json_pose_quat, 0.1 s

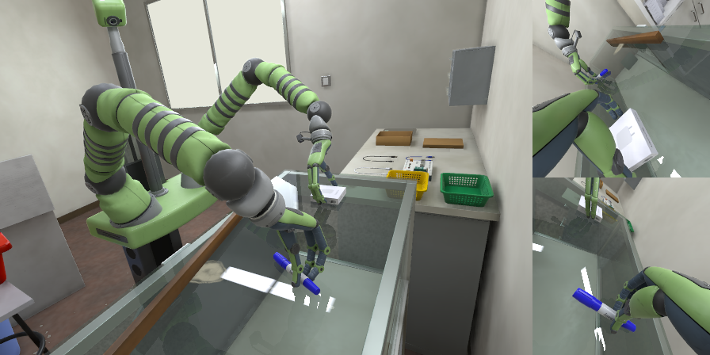R 792 -326 16, 11 -10 -99, 50 86 -3, 13, tips 14 27 147, 23 55 144, 6 56 143. L 721 47 19, 31 0 -95, 0 100 0, 110, tips 15 21 143, 23 -103 144, 7 -104 144. Camera 990 -716 385, -50 79 -35, 86 49 -12
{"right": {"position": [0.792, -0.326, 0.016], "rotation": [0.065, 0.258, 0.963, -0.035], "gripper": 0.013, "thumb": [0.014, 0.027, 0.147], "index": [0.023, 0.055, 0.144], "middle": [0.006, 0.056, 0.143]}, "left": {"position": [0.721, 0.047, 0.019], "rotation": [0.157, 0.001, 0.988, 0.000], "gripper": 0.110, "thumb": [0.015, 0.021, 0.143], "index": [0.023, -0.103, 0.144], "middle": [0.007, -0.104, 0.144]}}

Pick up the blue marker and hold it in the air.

{"right": {"position": [0.792, -0.326, 0.015], "rotation": [0.065, 0.257, 0.963, -0.036], "gripper": 0.000, "thumb": [0.016, 0.041, 0.146], "index": [0.022, 0.045, 0.141], "middle": [0.006, 0.053, 0.142]}, "left": {"gripper": 0.109, "thumb": [0.015, 0.020, 0.143], "index": [0.023, -0.102, 0.144], "middle": [0.007, -0.103, 0.144]}}
